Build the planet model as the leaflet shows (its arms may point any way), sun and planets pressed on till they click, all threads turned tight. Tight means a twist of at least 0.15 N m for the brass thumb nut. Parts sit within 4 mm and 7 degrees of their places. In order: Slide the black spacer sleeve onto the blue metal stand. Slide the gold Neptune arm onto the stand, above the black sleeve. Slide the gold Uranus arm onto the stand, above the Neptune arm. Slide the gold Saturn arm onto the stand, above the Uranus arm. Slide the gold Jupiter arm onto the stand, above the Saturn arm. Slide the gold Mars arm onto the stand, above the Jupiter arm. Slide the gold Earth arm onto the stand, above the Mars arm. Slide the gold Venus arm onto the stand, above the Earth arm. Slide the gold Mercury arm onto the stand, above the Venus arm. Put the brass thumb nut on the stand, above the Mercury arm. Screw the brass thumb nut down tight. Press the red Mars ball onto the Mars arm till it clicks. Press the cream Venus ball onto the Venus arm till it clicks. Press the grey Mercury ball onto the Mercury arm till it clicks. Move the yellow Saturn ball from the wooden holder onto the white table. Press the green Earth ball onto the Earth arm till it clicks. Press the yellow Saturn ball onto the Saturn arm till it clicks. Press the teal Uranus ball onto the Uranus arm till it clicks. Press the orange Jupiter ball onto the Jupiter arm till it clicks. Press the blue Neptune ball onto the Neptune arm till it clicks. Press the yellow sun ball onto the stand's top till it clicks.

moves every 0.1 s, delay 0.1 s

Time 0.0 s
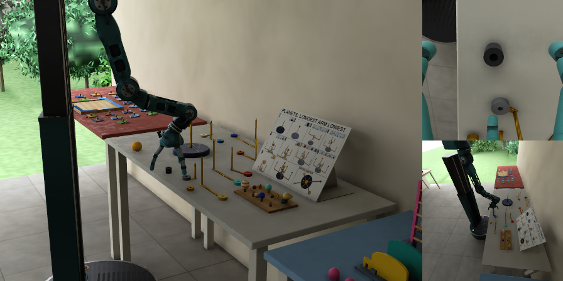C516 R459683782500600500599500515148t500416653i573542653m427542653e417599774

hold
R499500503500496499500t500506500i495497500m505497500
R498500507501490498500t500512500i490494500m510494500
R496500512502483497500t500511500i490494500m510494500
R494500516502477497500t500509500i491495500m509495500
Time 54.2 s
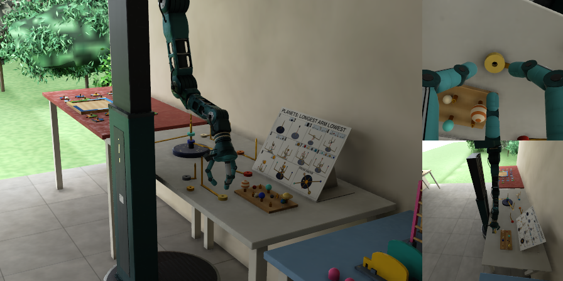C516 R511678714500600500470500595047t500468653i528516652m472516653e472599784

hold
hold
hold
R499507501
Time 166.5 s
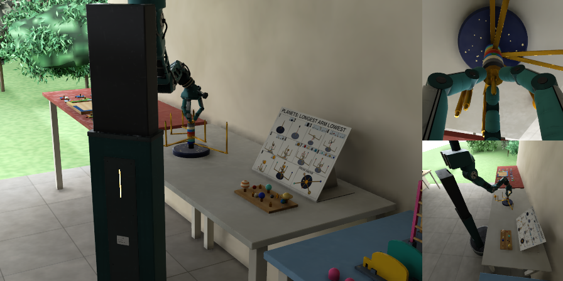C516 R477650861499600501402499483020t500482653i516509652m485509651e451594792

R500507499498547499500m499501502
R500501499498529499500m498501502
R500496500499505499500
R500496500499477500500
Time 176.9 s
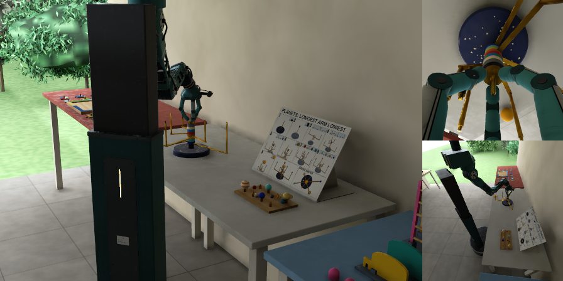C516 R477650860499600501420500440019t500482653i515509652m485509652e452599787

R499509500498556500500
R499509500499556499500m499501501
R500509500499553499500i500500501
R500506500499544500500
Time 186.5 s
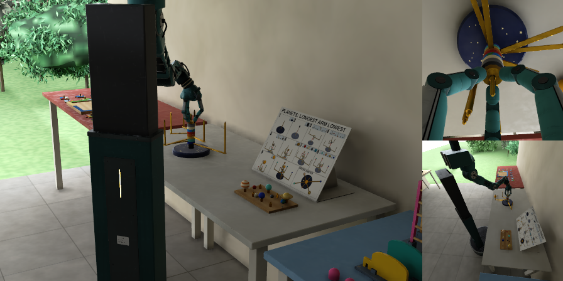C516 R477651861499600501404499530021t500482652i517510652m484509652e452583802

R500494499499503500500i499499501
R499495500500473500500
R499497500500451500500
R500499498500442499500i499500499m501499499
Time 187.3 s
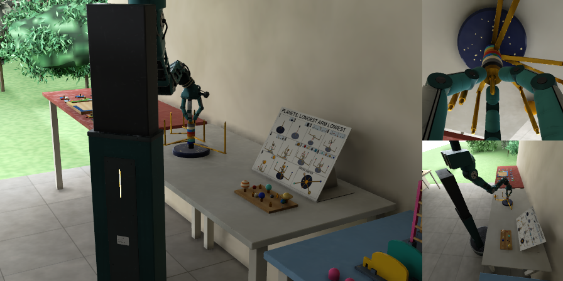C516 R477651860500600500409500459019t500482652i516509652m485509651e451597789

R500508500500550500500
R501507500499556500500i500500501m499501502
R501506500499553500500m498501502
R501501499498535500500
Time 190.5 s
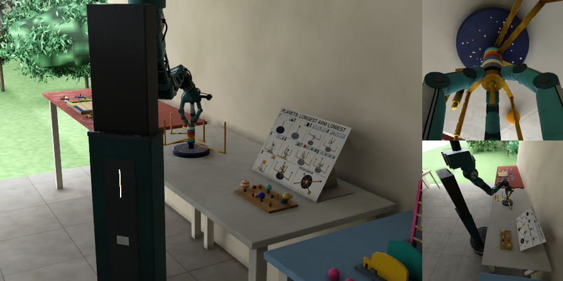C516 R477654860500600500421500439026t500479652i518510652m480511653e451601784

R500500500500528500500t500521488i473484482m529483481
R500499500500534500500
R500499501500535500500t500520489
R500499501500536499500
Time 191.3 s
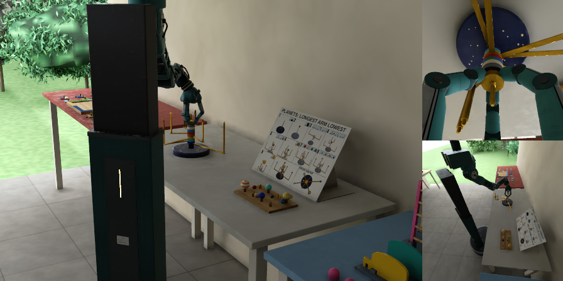C516 R477654860500600500401500512023t500481651i517510652m482510652e450590797

hold
hold
Rt500522488i471484480m530483479
Rt500508497i489494495m511494495
Rt500499500i501500500m499500500
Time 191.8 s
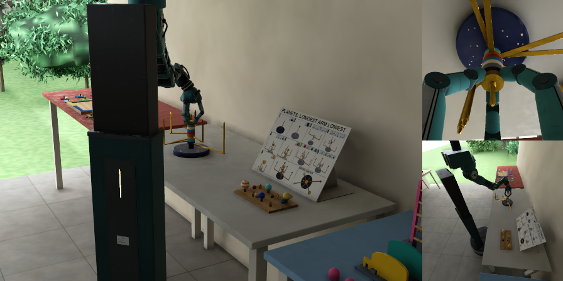C516 R477654860500600500401500513023t500481651i517510652m482510652e451590797

Rt500499500
R500499500t500498500i501501500m499501500
R500500500t500498499i501500499m498501499
Rt500497500i501500499m498501500
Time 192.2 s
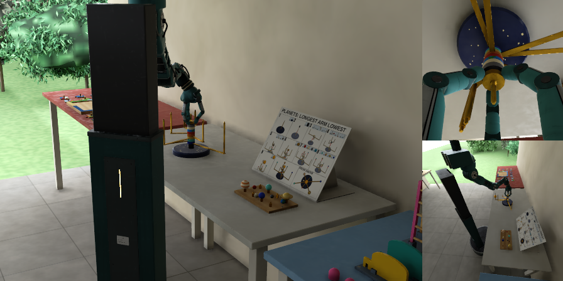C516 R477653860500600501401500513028t500479652i520511653m480512653e451590797

Rt500499500m498501500
R500500500500497500500
R500500500500487500500
R500501499500475500500
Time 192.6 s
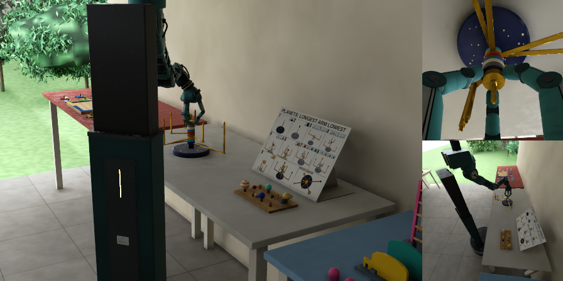C516 R477653861500600500400500505031t500477651i521512652m478513652e450591796

R500501499500469500500
R500500500500471500500
R500499500500482500500t500498500i501501500
R500500500501493500500t500497501i502501501
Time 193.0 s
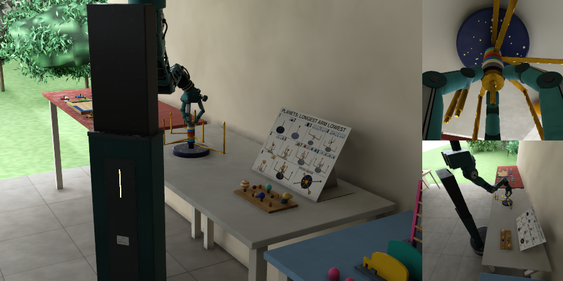C516 R477653860500600500406500467031t500477651i521512652m478513652e450597789

hold
Rt500498501
Rt500502500i498499500m502499500
R500499500499501500500t500505500i495497500m504498500
R500499501
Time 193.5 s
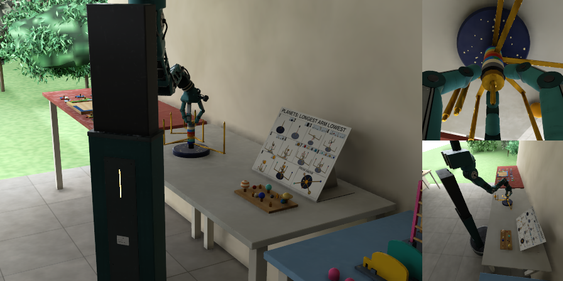C516 R477654860500600501406500466033t500476652i521512653m479512652e450597789

Rt500504500i495497500m504498500
Rt500501500i498499499m502499499
R500500500500500501500t500510495i485492492m514492493
R500501500500502501500t500520489i473485482m526485483
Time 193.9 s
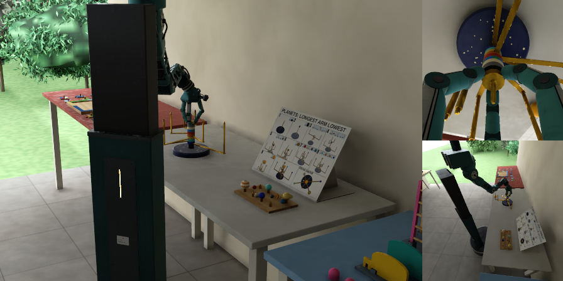C516 R477653860500600500406500467026t500479652i519511653m481511653e451597789

R500500500500515500500t500522488i471483480m528484481
R500499500500528500500t500520489i473484482m527485482
R500499501500535500500t500521489i472484481m528484481
R500499501500536500500t500525486i468482477m532482477
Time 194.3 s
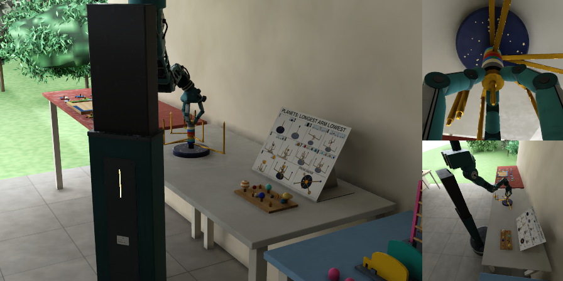C516 R477654860499600500400499493023t500481651i517510652m482510652e451592795

R499499500500537500500t500527484i464479472m535480473
R499499501500535500500t500526483i463479470m537479470
R499499501499523500500t500527483m536479471
hold
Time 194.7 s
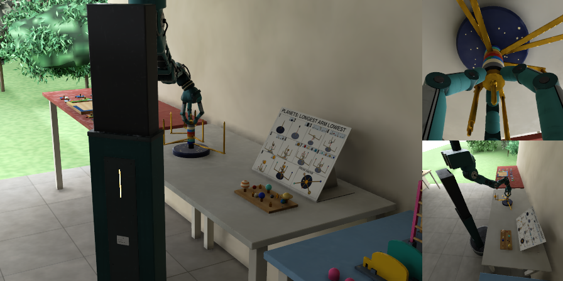C516 R477654860500600500409500541022t500482651i518510652m483510651e452581804

hold
hold
hold
Rt500520489i470483480m529484480
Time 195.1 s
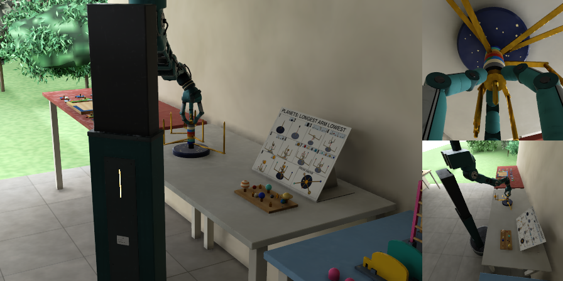C516 R477654860500600500410500544022t500483650i518511652m483510651e452580805

Rt500507497i489494495m511494495
Rt500499500i500500501m500500501
Rt500499500i501500500m499501500
R498500500500501500500t500498500m499501500
Rt500499499i501500499m498501499
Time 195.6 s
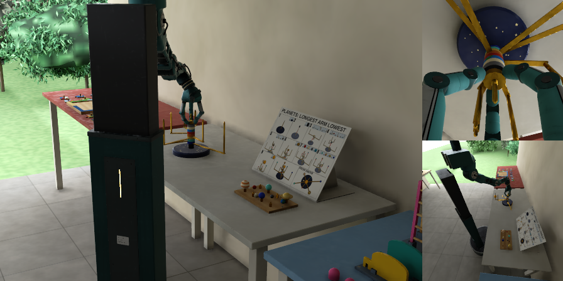C516 R477653861500600500410500544027t500480651i521512653m481511652e452580805

Rt500499499i501501499m498501499
R499500500t500499499
R499500500500498500500
R500500500500487500500
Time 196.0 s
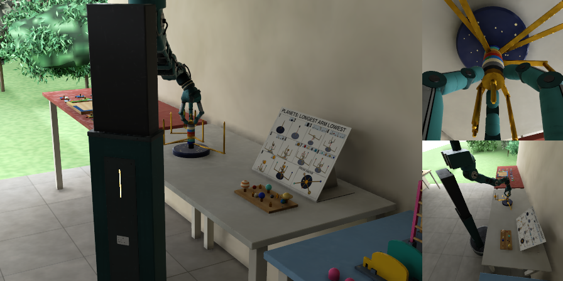C516 R477653861500600500410500544031t500478651i522513652m479512651e452580805

R500500500500475500500
R500500499500469500500
R500500499500468500500
R500500500501469500500t500501499
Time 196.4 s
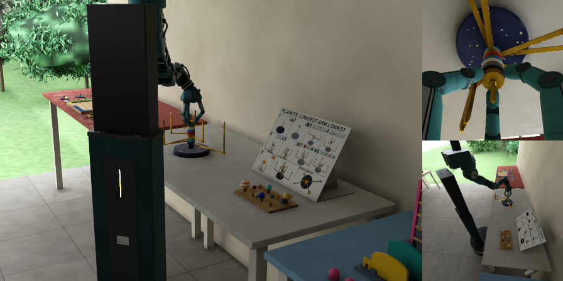C516 R476653860500600499400500504031t500478650i522513652m479512651e451590796

R501500500501469500500t500502499
R501501500500468500500t500502500
R500501500500470500500
R500500500501482500500t500500501
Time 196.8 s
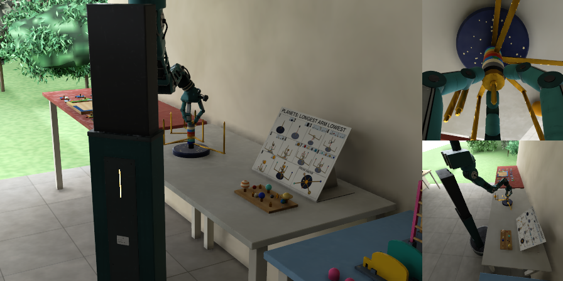C516 R477653861500600499409500459030t500479650i522513652m479512651e451598788

R500500500501494500500
R500500500500499500500
hold
hold
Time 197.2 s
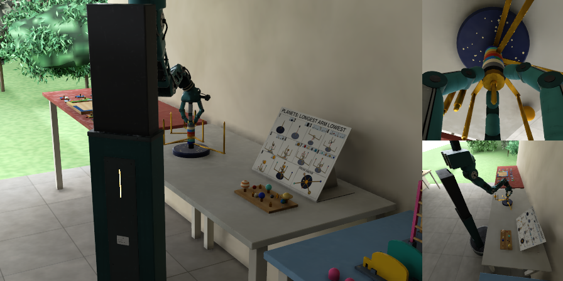C516 R477653861500600500411500454031t500479651i522513652m479512651e451598787

Rt500499501i499499500m500500501
Rt500501502i497498501m502499502
R499501499m502499501
Rt500503500i496498500m504498500
Rt500501500i495497500m505497500
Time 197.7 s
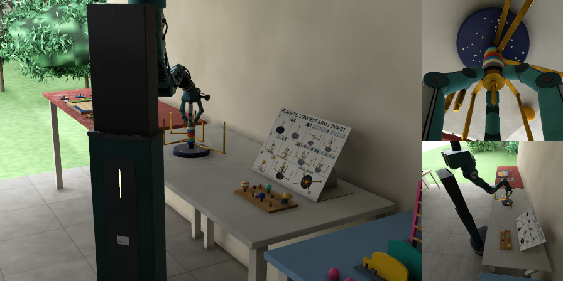C516 R477653860500600500411500454028t500479653i520511653m480512653e451599787

Rt500512494i485491492m515491492
Rt500524487i472484481m528484481
R500500500t500530482i465480472m535480472
Rt500528484i467481475m533481475
Rt500529483i466480473m534480473
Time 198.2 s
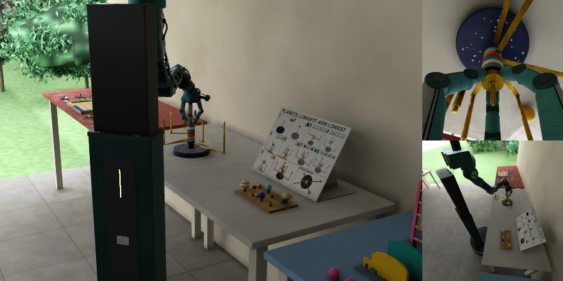C516 R477654860500600500411500454023t500481652i517510652m482510652e451599787

hold
hold
R500499500500502500500
R500499500500515500500
R500499500500528500500
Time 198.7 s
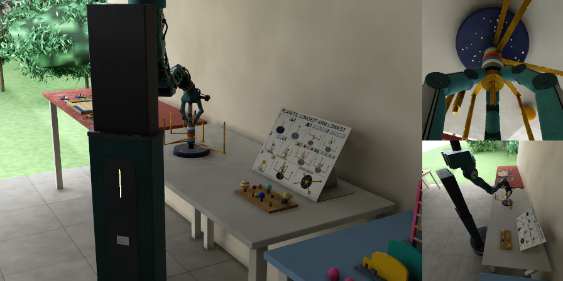C516 R477654860500600500407500462023t500481652i517510652m482510652e451597789

R500499500500534500500
R499499500500536500500
R499499500500537500500
R498499499499535500500t500526484i465479473m533480474
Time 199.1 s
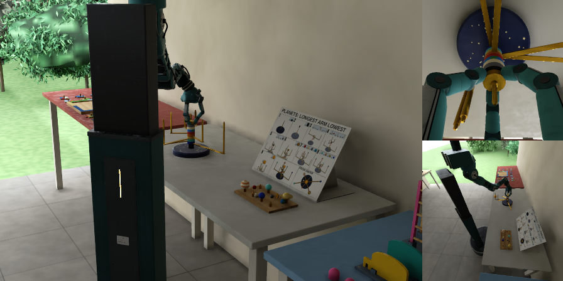C516 R477654860500600500401500512023t500484651i518510652m481511652e451590797

R498499500500523500500
hold
R498499500500503500500
hold
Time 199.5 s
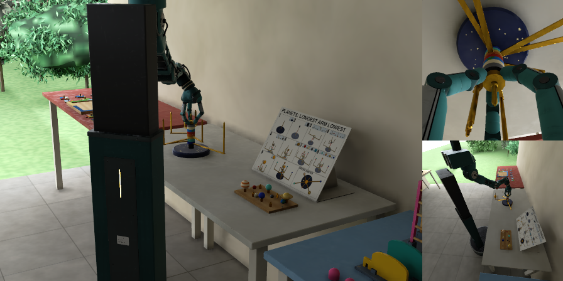C516 R477654860500600500405500531022t500483651i518510652m482510652e451585801

R499499500m535480473
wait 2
Rt500514493i480489489m520489489
Rt500501500i499500500m500500501
Rt500499500i501500500m499500500
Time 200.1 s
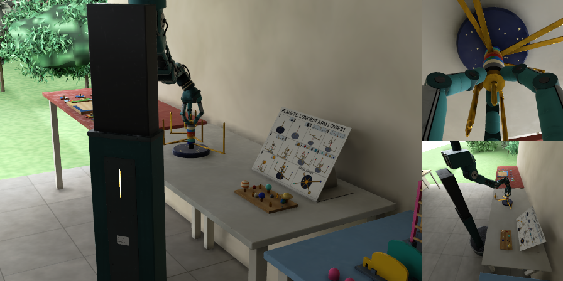C516 R477654860500600500405500531023t500482651i518510652m482510652e451585801

Rt500499500i501501500m499501500
Rt500499499i501501499m499501499
Rt500499499i502501499m498501499
Rt500498499i503502499m497502499
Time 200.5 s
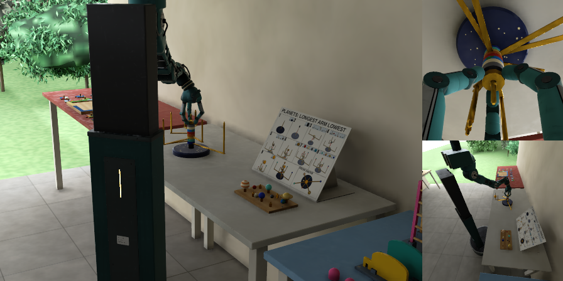C516 R477653860500600500405500532028t500479652i520511652m480512652e451585801

Rt500498499i502501500m498501500
hold
Rt500498501
R500500500500489500500t500498501
R500500501500469500500t500498501
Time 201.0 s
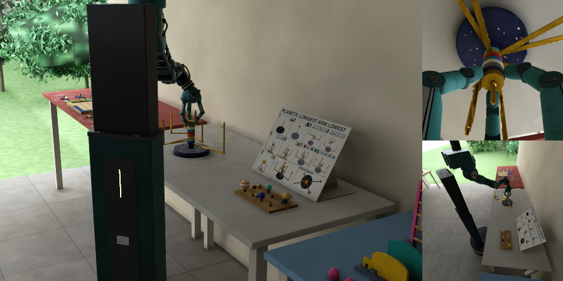C516 R477653860500600500405500531034t500476651i522513652m478513652e451586800

R499501500500456500500t500498501i501500501
R500500499500452500500
R501500499500461500500
R501500500501480500500
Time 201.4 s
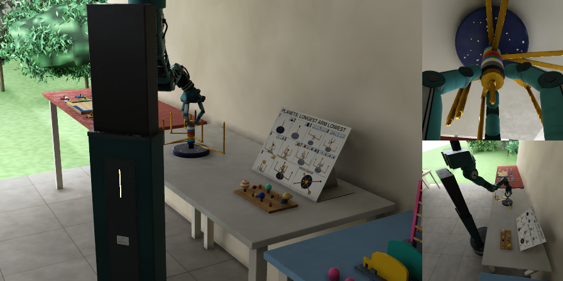C516 R476653860500600499405499469036t500474652i523513653m478513652e451597789

hold
R500500500
hold
hold
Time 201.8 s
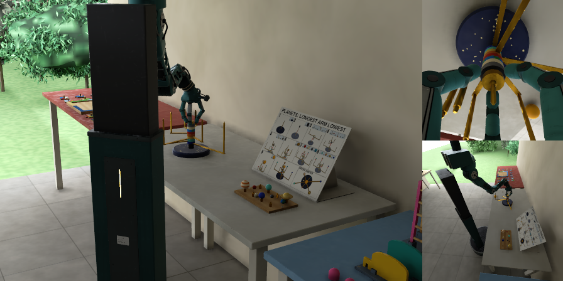C516 R477654860499600500408499460036t500474652i523513653m478513652e451598788

R500500500500500499500t500505500i495497500m503498501
R501500500
Rt500505500i495497499m504498500
Rt500505500i495497500m505497500
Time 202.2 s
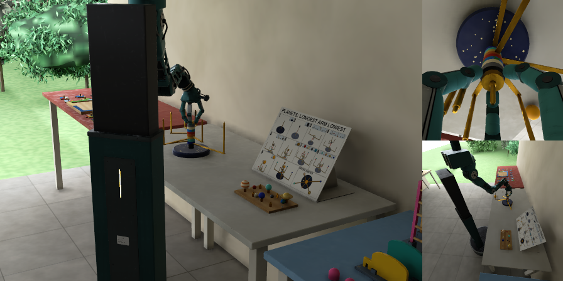C516 R477653860500600500408500460029t500478652i519511653m480512653e451598788

Rt500506498i491495496m509495496
R500500500500503500500t500517491i477486486m523487486
R500500500500515500500t500527483i465480473m534480474
R500499500499528500500t500524485i468482476m532482477
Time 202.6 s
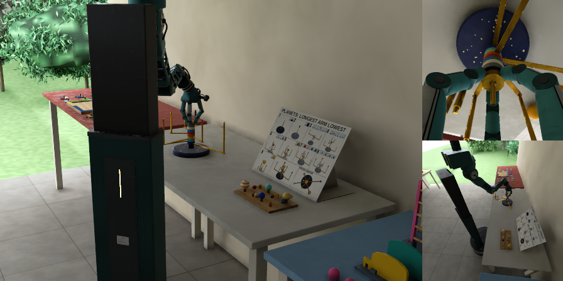C516 R477654860500600500405500469023t500481652i517510652m482510652e450597789

R500499500499534500500t500524486m532482477
R499498500500536500500t500525485i467481474m533481475
R500498499500537500500t500527483i464479471m535480472
R498499501500536500500i463479470m538478470
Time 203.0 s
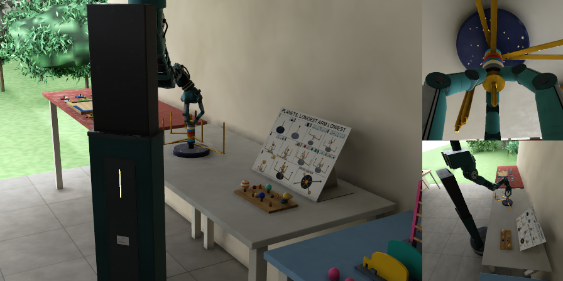C516 R477654860500600500402500519022t500483650i517510652m481511652e451588799

R499499502500523499500m539478468
Rt500526484m537479470
R500499500500503500500i463479470
hold
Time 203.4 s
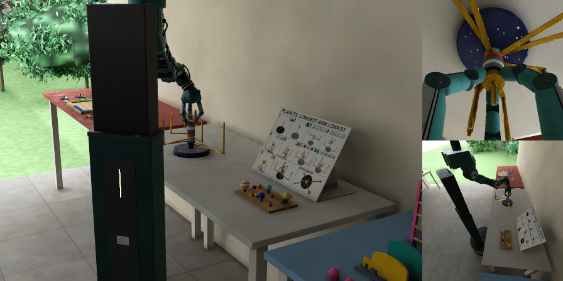C516 R477654860500600499407500537022t500482651i517510652m482510652e452582803

hold
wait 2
Rt500515493i479488488m521488488
Rt500501500i499500500m501500500
Rt500499500i501500500m499500500
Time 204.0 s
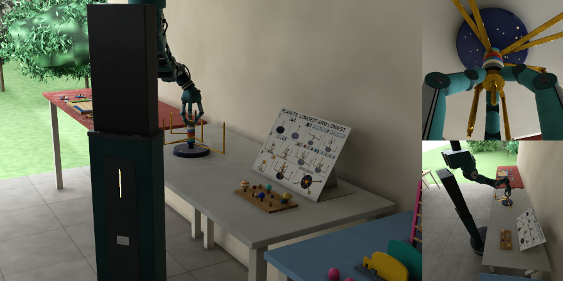C516 R477654860500600499407500537023t500481651i517510652m482510652e452582803

R500499500t500499500i501501500m499501500
Rt500499499i501500499m499501499
Rt500498499i501501499m498501499
Rt500496499i502501499m497502499
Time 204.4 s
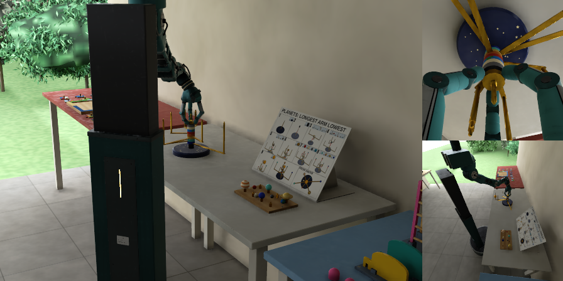C516 R477653860500600500408500539028t500479651i520512652m480512652e452582803

Rt500497500i502501500m498501500
Rt500499500i503501500
Rt500499501m499501501
R500496500t500498501
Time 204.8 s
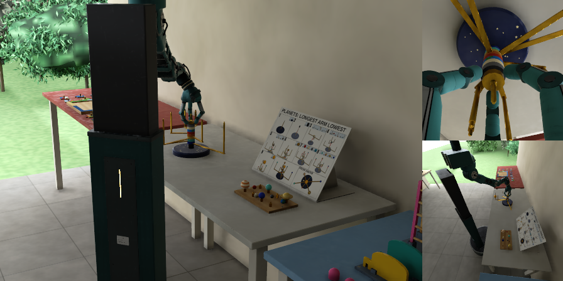C516 R477653860500600500408500539034t500476651i523513652m477513652e452582803

R500490499500499500500t500497501
R500480499t500498501
R500470499500499500500
R500464500
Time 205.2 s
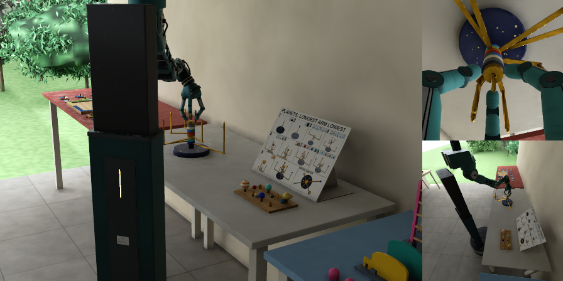C516 R477645860500600500407500538037t500473652i523513652m477513652e452584802

R500463500
R500468500
R500476500
R500486500
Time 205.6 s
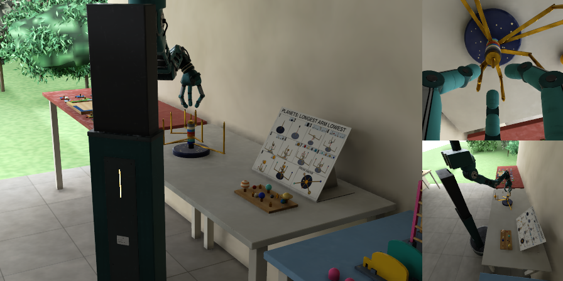C516 R477632860500600500407500538037t500473652i523513652m477513652e452584802

R500494500
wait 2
Rt500499500m499500500
Rt500491503i508504503m492504503
Rt500474505i523514505m477513505
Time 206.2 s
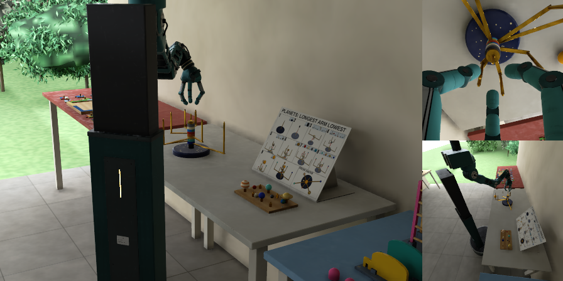C516 R477630860500600500407500538038t500473652i523513652m476514652e452583802

Rt500457503i539523503m461522503
Rt500453498i541524498m459524498
Rt500468495i530517495m470517495
Rt500483495
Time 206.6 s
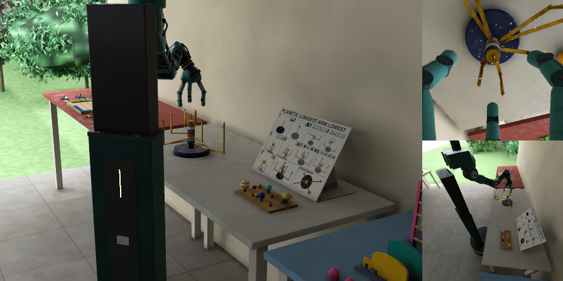C516 R477630860500600500407500538118t500432657i558533657m442533657e452583802

hold
Rt500498499
hold
hold
